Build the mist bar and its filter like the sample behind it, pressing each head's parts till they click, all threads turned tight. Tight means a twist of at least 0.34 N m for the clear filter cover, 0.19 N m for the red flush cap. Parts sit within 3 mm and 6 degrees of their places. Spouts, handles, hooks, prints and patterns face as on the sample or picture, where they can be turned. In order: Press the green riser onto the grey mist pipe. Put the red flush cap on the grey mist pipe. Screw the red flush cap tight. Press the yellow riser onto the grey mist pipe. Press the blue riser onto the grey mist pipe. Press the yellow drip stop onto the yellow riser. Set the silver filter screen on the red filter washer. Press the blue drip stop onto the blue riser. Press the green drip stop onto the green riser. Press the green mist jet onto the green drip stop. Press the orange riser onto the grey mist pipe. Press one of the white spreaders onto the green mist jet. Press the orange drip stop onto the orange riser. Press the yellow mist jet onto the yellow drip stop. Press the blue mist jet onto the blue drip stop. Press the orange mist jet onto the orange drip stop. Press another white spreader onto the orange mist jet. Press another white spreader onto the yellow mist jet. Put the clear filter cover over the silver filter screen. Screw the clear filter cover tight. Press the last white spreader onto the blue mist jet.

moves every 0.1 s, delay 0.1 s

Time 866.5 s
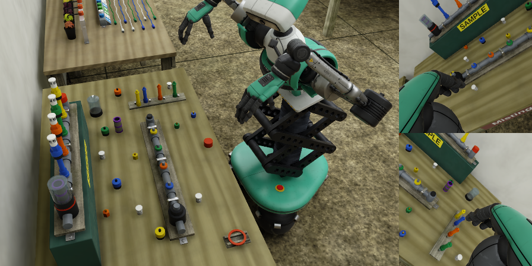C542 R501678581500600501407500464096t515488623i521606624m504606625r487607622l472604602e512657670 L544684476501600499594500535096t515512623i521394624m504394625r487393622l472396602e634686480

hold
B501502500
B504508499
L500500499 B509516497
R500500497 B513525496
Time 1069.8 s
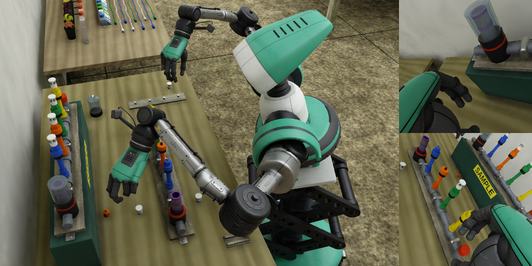C542 R482694541501600495444496417036t515521625i524572625m506572625r490540566l478539560e549679619 L449702415490599498551507586036t515478624i524427625m506428625r490460567l479461559e525681381

hold
L494502505500498500500
L486505511500495501500e487489512
L477509517500492501500e480480521
L470510521499489502500e475478528
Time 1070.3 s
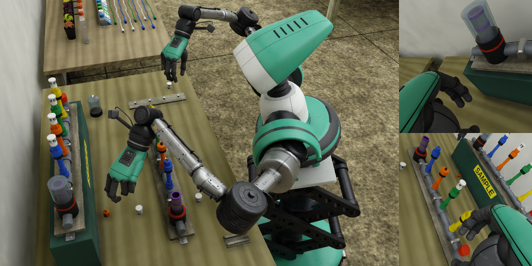C542 R482694541501600495444496417036t515521625i524572625m506572625r490540566l478539560e549679618 L445704418490599497547507588036t515478624i524427625m506428625r490460567l479461559e520677386

L465513526499487502500e469475539
L463516527499487502500e468480544
L470522521499489502500
L480532514500492502500
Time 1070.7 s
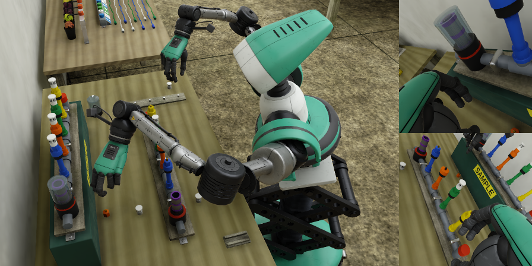C542 R482694541501600495444496417036t515521625i524572625m506572625r490540566l478539560e549679618 L432709427489599494532509594036t515478624i524427625m506428625r490460567l479461559e510670399

L490541507500496501500
L497547502
L500546500
L500540499
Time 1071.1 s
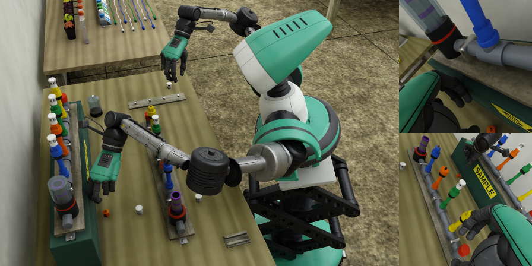C542 R482694541501600495444496417036t515521625i524572625m506572625r490540566l478539560e549679618 L427725431488599493525510596036t515478624i523428625m506428625r490460567l479461559e504674405

L500529500
L500519500
L500509499i501499501
hold
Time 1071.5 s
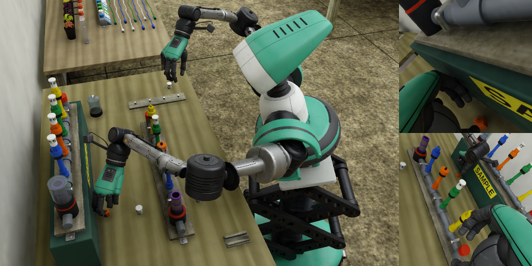C542 R482694541501600495444496417036t515521625i524572625m506572625r490540566l478539560e549679619 L427738431487599493525510596036t515478624i523428625m506428625r490460567l479461559e503678405

L499500500
hold
L499501500t500498500i500504499m500502500
L500509500t500495500i500507499m500504500
L500517500
